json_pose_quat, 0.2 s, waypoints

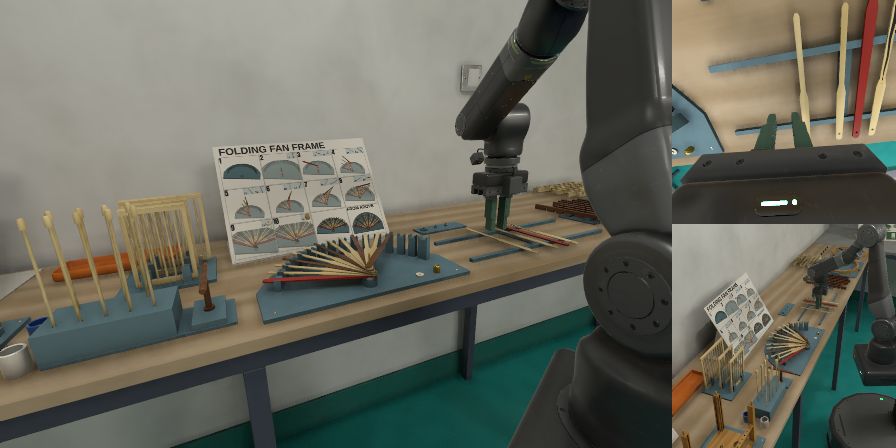R 341 -316 51, 0 0 -100, -47 -88 0, 21. Base. Camera 97 425 266, 70 -67 -27, -70 -71 -6
{"arm": {"position": [0.341, -0.316, 0.051], "rotation": [0.002, -0.970, 0.242, -0.001], "gripper": 0.021}, "base": [0.000, 0.000, 0.000]}

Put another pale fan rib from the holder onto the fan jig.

{"arm": {"position": [0.329, -0.343, 0.038], "rotation": [-0.001, -0.977, 0.213, -0.001]}}
